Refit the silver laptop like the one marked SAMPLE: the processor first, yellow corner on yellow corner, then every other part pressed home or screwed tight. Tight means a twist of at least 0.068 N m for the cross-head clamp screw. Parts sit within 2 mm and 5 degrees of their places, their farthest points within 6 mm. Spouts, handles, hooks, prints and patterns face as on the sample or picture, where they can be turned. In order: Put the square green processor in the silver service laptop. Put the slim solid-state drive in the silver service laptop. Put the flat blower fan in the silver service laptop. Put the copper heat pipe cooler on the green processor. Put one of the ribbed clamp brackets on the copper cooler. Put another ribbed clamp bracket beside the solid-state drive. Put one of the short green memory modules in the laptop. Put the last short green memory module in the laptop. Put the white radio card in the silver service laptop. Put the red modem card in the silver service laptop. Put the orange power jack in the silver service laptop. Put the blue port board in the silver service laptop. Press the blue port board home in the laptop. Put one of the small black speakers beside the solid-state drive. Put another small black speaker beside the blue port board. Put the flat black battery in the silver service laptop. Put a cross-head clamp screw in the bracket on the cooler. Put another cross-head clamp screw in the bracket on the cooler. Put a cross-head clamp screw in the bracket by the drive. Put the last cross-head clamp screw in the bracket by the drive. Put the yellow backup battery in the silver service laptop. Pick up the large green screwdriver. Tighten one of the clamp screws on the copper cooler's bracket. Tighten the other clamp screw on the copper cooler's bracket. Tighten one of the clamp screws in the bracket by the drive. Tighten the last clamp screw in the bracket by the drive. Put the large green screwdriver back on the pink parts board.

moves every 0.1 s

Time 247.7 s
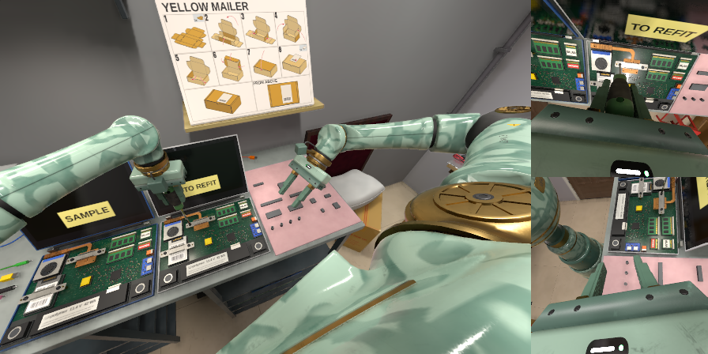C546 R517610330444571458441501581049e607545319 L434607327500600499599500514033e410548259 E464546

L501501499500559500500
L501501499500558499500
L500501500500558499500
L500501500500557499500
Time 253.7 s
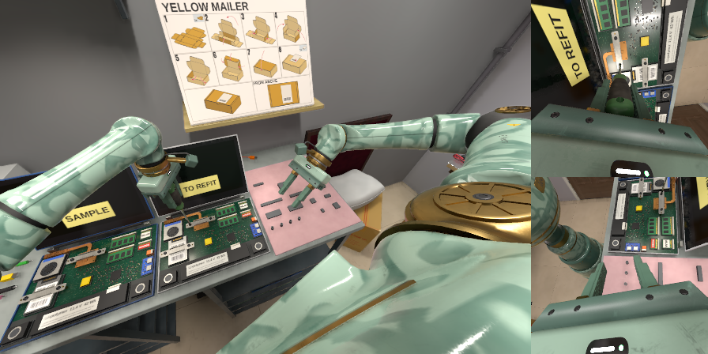C546 R517610330444571458441501581049e607545319 L435607327499600500487500401033e411556258 E464546

L500501499500558499500
L500501499500558499500
L500501499499556499500
L500501499499543499500
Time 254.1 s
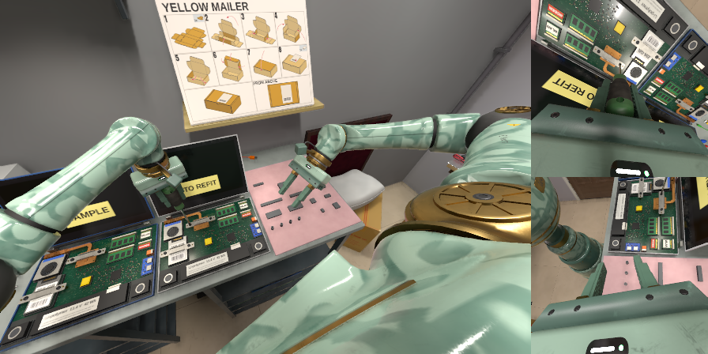C546 R517610330444571458441501581049e607545319 L435607327500600501419501442033e412560258 E464546

L500499500500481500500
hold
hold
hold
hold
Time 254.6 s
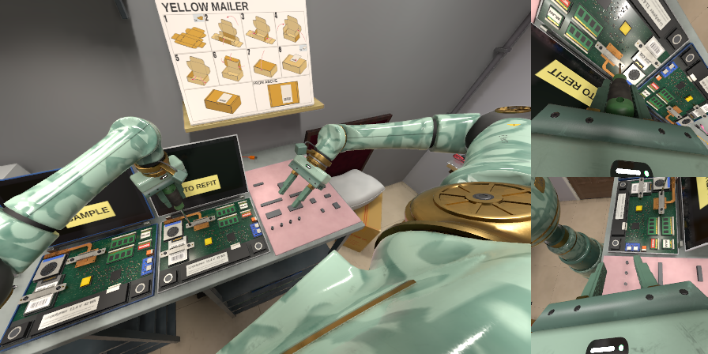C546 R517610330444571458441501581049e607545319 L435607327500600501435500424033e412559258 E464546

L500501499500513500500
L499502500500525500500
L499503500500519500500
hold
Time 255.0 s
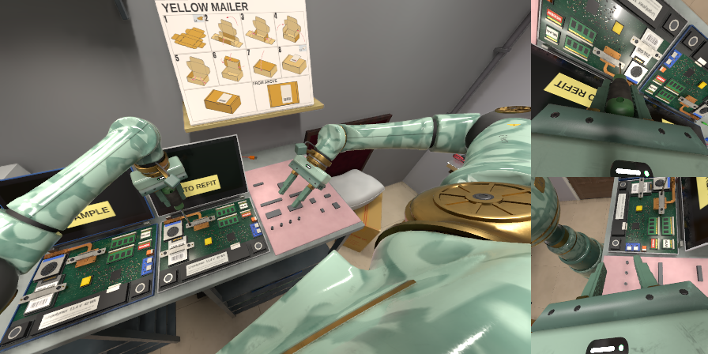C546 R517610330443571459441501581049e607545319 L434607327500600501419501441033e413560258 E464546

hold
L499502499500498500500
L499500499500496500500
L500492500500498500500
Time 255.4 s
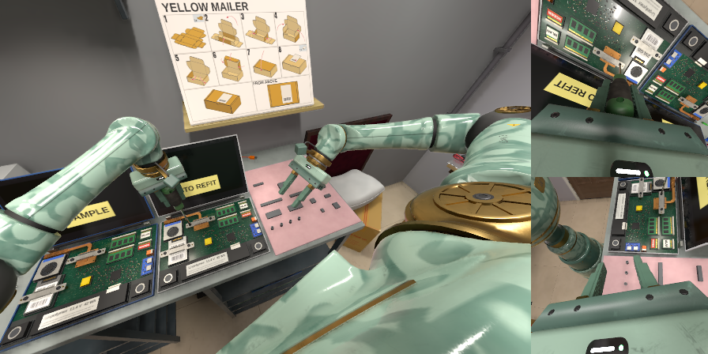C546 R517610330444571458441501581049e607545319 L434607327501600501421501439033e412560258 E464546

L500484500500498501500
L501482500500483501500
L502488500500464500500
L503493501501455500500
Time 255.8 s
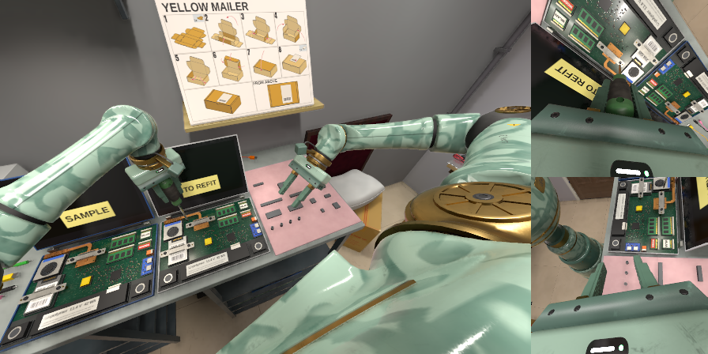C546 R517610330443571458441501581049e607545319 L435601327500600501440501420033e412555259 E464546

L504495501500452500500
L505496501500452500500
L506497501500451500500
L506498501500451500500
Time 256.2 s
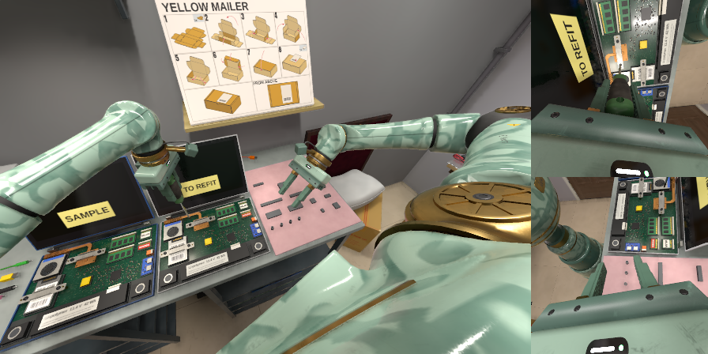C546 R517610330443571458441501581049e607545319 L437600328499600501509501400033e412550260 E464546

L506498501500451500500
L506499502500452500500
L506499502500451500500
L505498501500451500500
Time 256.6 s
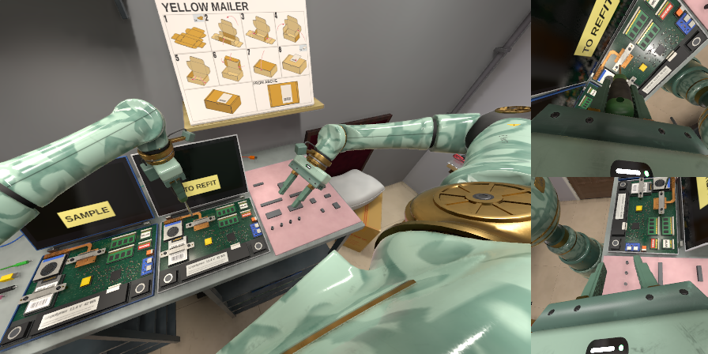C546 R517610330444571458441501581049e607545319 L439599329499600500574500433033e414545261 E464546

L506499501500451500500
L506499501500451500500
L506499501500451501500
L506499502500452500500
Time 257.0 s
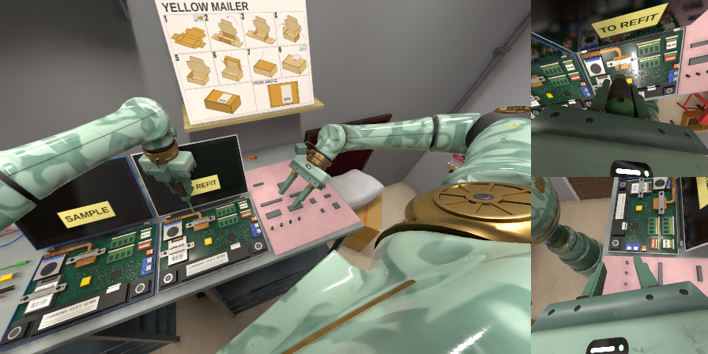C546 R517610330444571458441501581049e607545319 L442599330500600499600500502033e416541263 E464546

L506499502501452500500
L506499501501451500500
L506500501500450500500
L506500502500451500500e508487503
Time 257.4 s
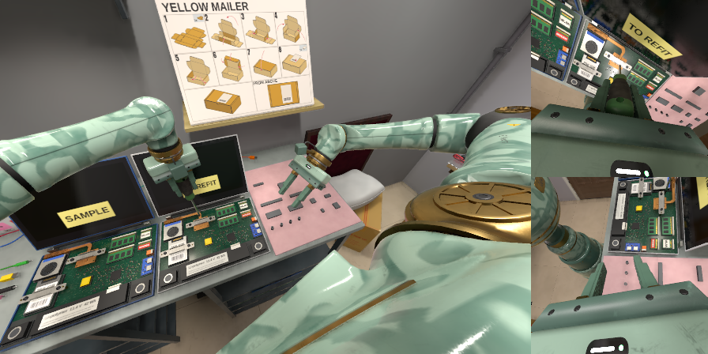C546 R517610330444571458441501581049e607545319 L445600331500600499572500569033e418537264 E464546

L506500502500452500500
L506500502500453500500
L507501502501456500500
L508505502501468500500
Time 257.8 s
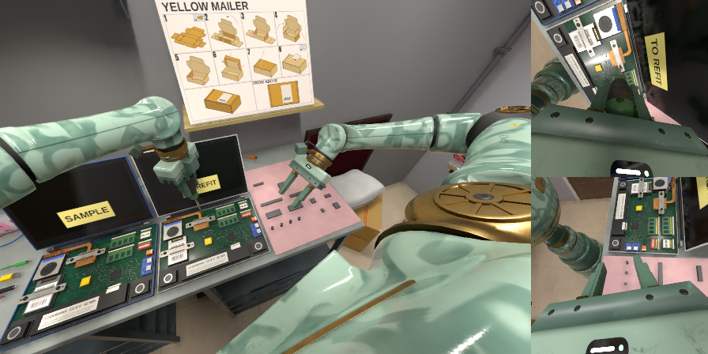C546 R517610330444571458441501581049e607545319 L447600332501600500510500600033e422533265 E464546

L508507502500483500500
L506505501500493500500
L502501500
hold
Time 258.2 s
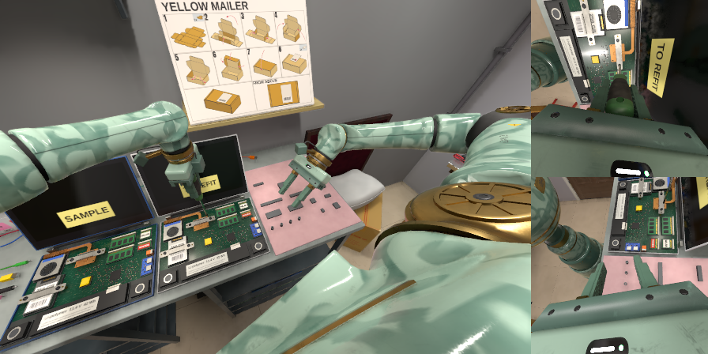C546 R517610330443571458441501581049e607545319 L450602332501600500494500600033e424533266 E464546

L499499499500500500500
L500500500500498500500
L502501500500492500500
L504503500500485499500
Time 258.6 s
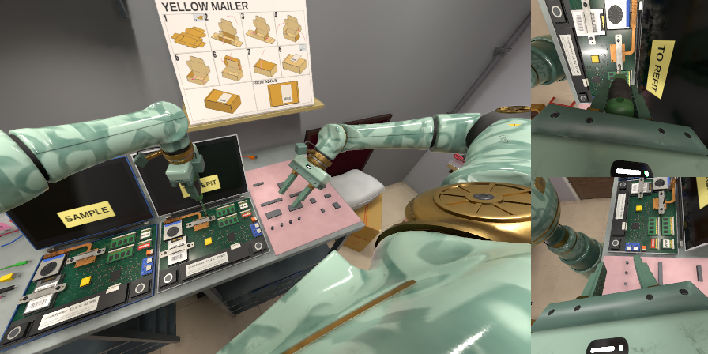C546 R517610330444571458441501581049e607545319 L450603333501600500488500599033e424533266 E464546

L504504501499481499500
L503504501499482499500
L501504500500489500500
L500504500
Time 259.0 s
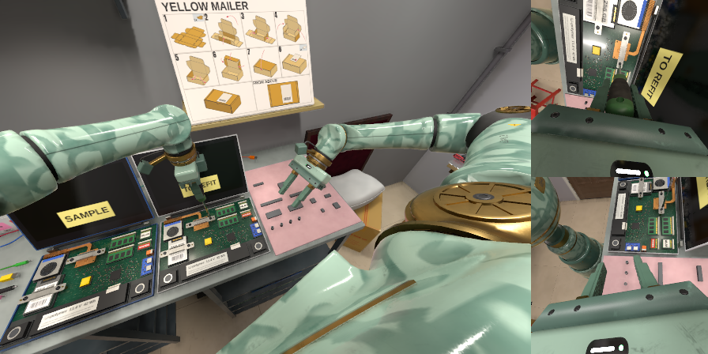C546 R517610330443571458441501581049e607545319 L451605333502600500465501594033e426534267 E464546

L500504499
L500504499
hold
hold
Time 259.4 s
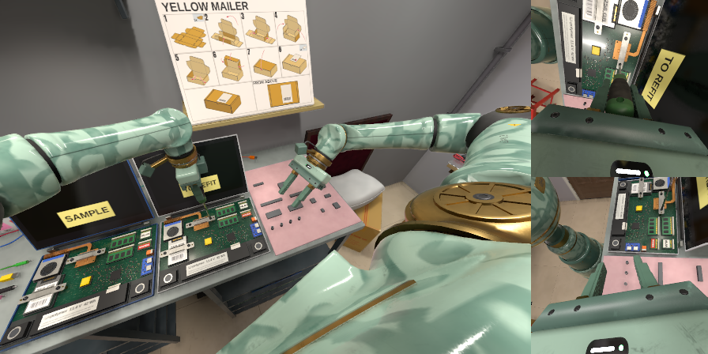C546 R517610330443571458441501581049e607545319 L451606333502600500465501594033e426535267 E464546

L500501500500501500500
L500502500500505500500
L500502499500525500500
L500502499501545500500
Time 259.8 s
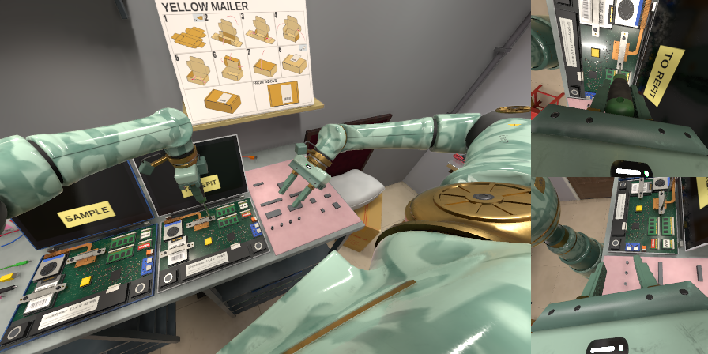C546 R517610330443571459441501581049e607545319 L451606333502600500480501598033e426536267 E464546

L500502500500555499500e499510499
L499502500500557499500
L500502500500558500500
L500502500500558500500
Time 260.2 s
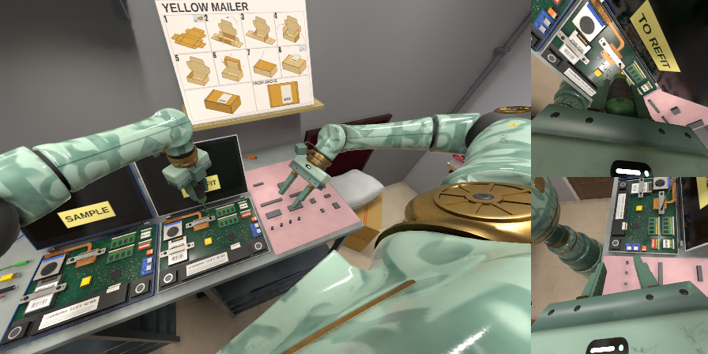C546 R517610330443571458441501581049e607545319 L451606333502600499560500580033e425540267 E464546

L500502500500558500500
L499501499500558499500
L499501499500558499500e499508499
L499501500500558500500
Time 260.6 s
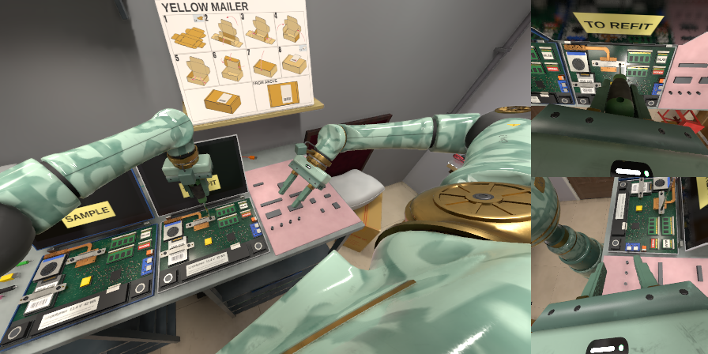C546 R517610330443571458441501581049e607545319 L451607333501600498600499506033e425545267 E464546

L500501500500558500500
L500501500500559500500
L500501499501559500500
L499501499501558500500
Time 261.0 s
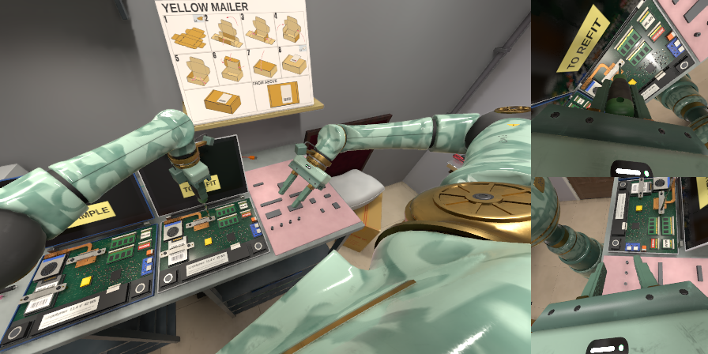C546 R517610330443571458441501581049e607545319 L451607333499600499568500427033e425549266 E464546

L499501500500558500500
L499501501500557500500e500506499
L500501500501558500500
L500501500501558500500
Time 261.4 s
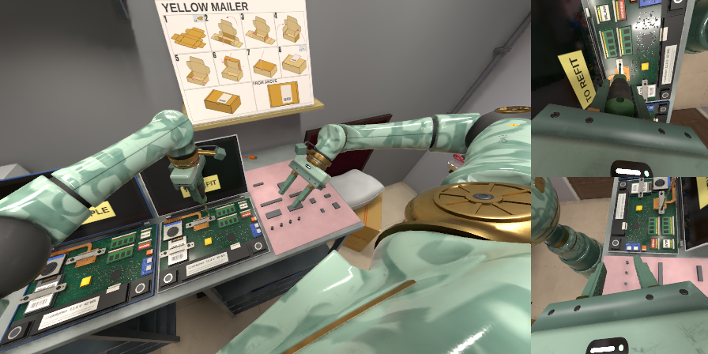C546 R517610330443571458441501581049e607545319 L451607333500600500487500401033e424552266 E464546

L499501500501558500500
L499501500501557500500
L499501500501557500500
L500501500501558500500
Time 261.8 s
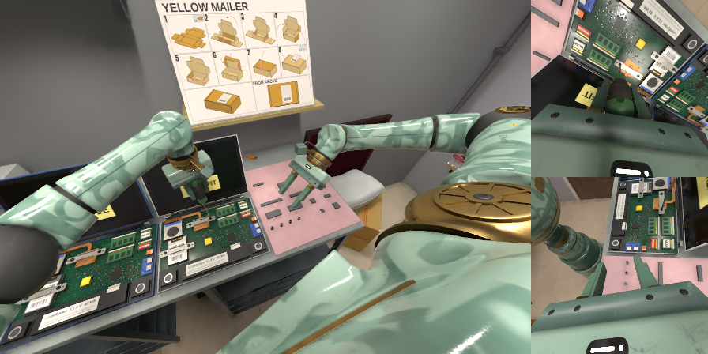C546 R517610330443571458441501581049e607545319 L451607333501600501416501445033e424556265 E464546

L500501501501558500500
L500501501501559500500
L500501500501558500500
L500501500501554500500
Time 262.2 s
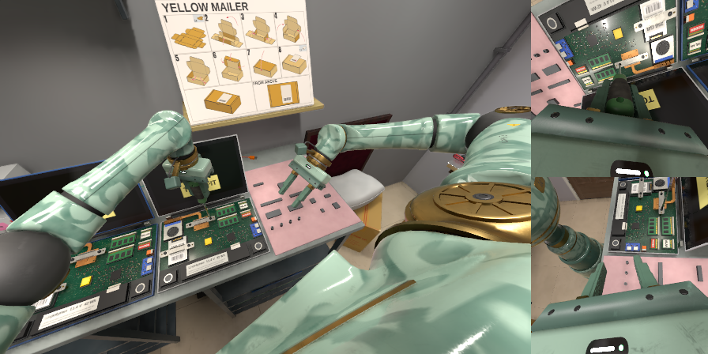C546 R517610330443571459441501581049e607545319 L451607333502600501404501530033e426559265 E464546

L499501500501533500500
L499501500501511500500
hold
hold
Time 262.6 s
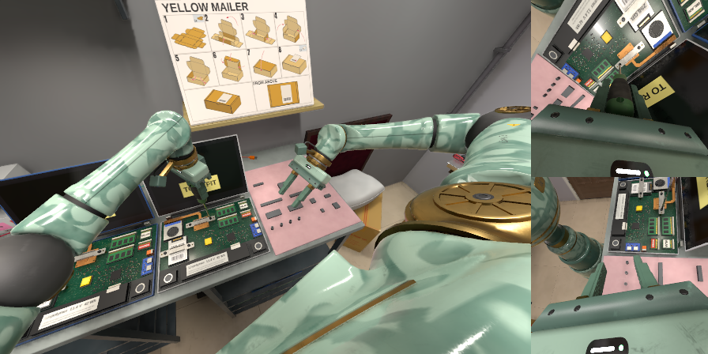C546 R517610330443571459441501581049e607545319 L451607333502600501417501556033e426560265 E464546

L500497500500501500500
L500493500500498500500
L500494500500477500500e496491501
L500497499500455501500
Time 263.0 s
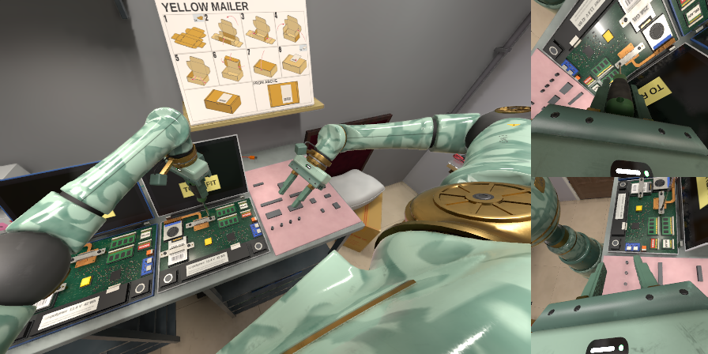C546 R517610330444571458441501581049e607545319 L451605333502600501410502544033e426558265 E464546

L500498499500445501500
L500499500500443500500
L500499500500443500500
L500499499500442500500
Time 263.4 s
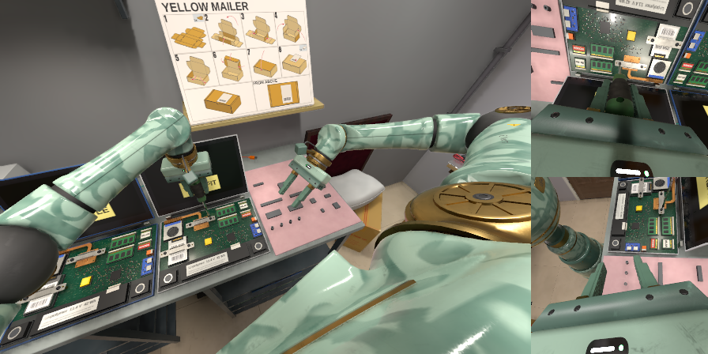C546 R517610330443571458441501581049e607545319 L451605333501600501407501462033e424555265 E464546

L500499499500442500500
L500499500499443500500
L500500500499443500500
L500499500500443501500
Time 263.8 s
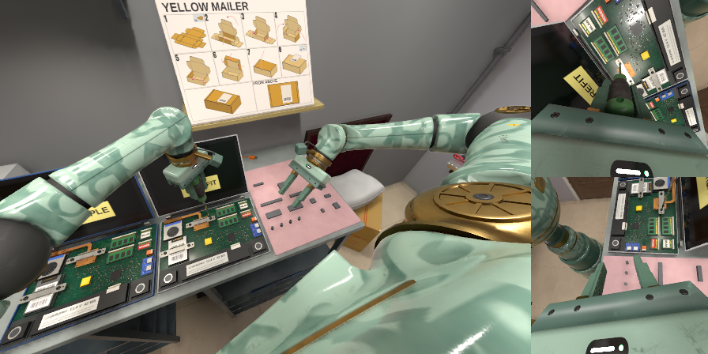C546 R517610330444571458441501581049e607545319 L451605333500600501470501405033e424552265 E464546

L500499499500443501500e500488501
L500499499500442500500
L500499499500443500500
L500499499499443500500
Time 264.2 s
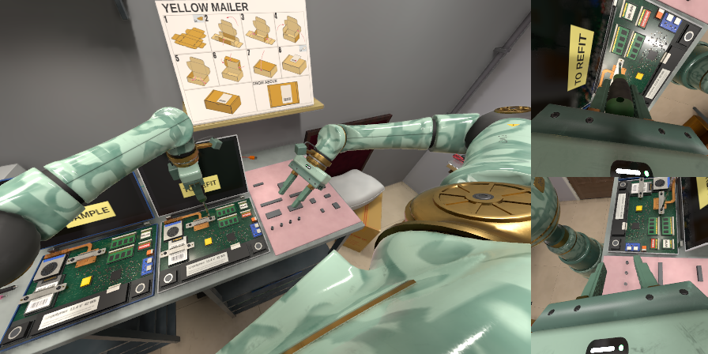C546 R517610330444571458441501581049e607545319 L451605333499600500554501416033e424548266 E464546

L500499499499443500500
L500499499500443500500
L500499499500443500500e500488501
L500499500500443500500
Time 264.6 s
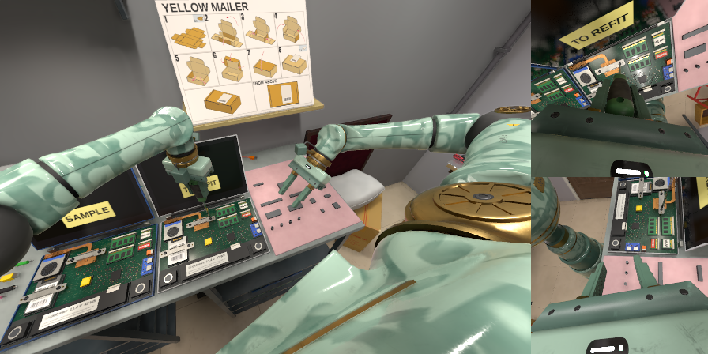C546 R517610330444571458441501581049e607545319 L451605333500600499599500487033e425544266 E464546

L500499500500442501500
L500499499499443500500
L500499499500443500500
L500500500500446500500
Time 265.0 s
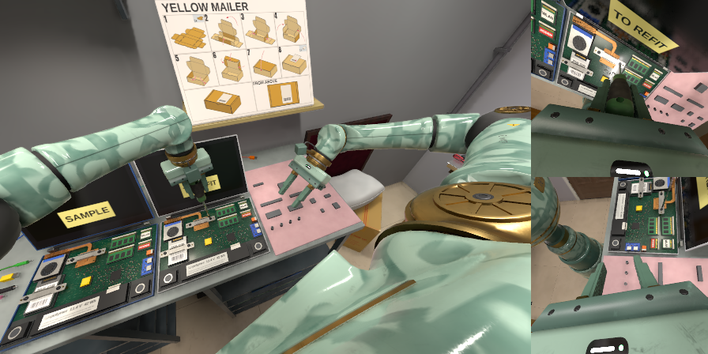C546 R517610330444571458441501581049e607545319 L451605333501600499574500568033e425540267 E464546

L501503499500467500500
L501506499500493500500
L500505500500523500500e502505501
L500501500500545500500e501506500
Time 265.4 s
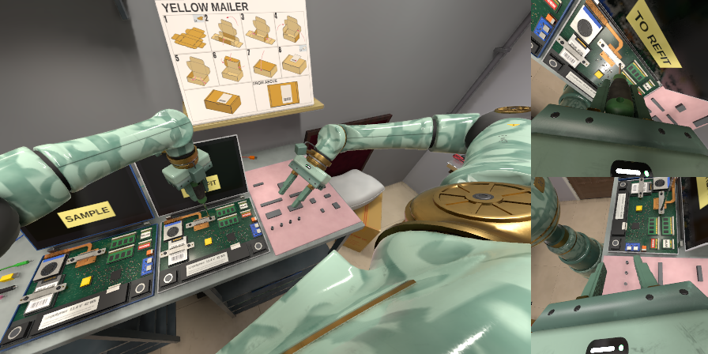C546 R517610330444571458441501581049e607545319 L451607333502600498563500577033e426540267 E464546

L500501499500555500500
L499501499500558499500
L499501499500558499500
L500501499500557500500
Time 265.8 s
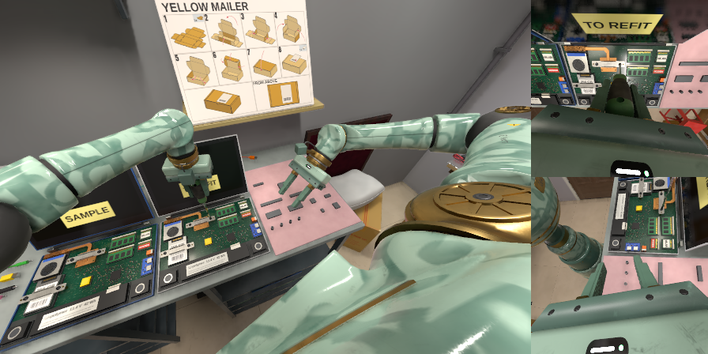C546 R517610330443571458441501581049e607545319 L451607333501600499600499504033e425544267 E464546

L500501500500558500500e500507499
L499501500500558500500
L499501500500557500500
L500501499500558500500
